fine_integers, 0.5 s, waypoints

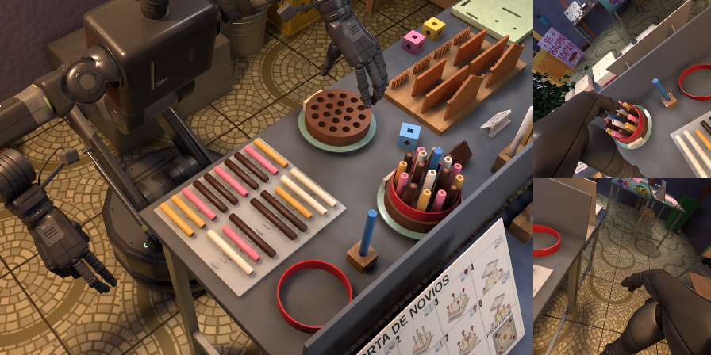R 484 -454 975, 11 27 -96, 98 -21 5, 96, tips 15 -12 123, 24 105 124, 6 106 125, -10 40 66, -22 39 60. L 588 91 1131, 0 0 -100, -100 0 0, 96, tips 15 12 123, 21 -106 124, 4 -106 125, -13 -107 122, -28 -104 102. Base. Camera 1104 -602 1932, -45 42 -79, 68 73 0
48398,-45409,97465,-22990,-18811,-3886,9600,1507,-1230,12299,2392,10537,12436,607,10631,12533,-1018,3980,6615,-2150,3908,5958,58793,9113,113107,22205,-22210,-48,9600,1507,1198,12309,2107,-10565,12424,401,-10620,12530,-1252,-10689,12154,-2812,-10438,10221,0,0,0

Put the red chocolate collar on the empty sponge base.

58924,-36995,89931,-21656,-19320,-4540,9600,1492,-1200,12307,2311,10564,12424,612,10632,12533,-1028,4019,6600,-2066,3919,5949,58829,9168,113108,22206,-22210,-56,9600,1507,1199,12309,2107,-10565,12423,401,-10620,12530,-1252,-10689,12154,-2812,-10438,10221,-11,13,2
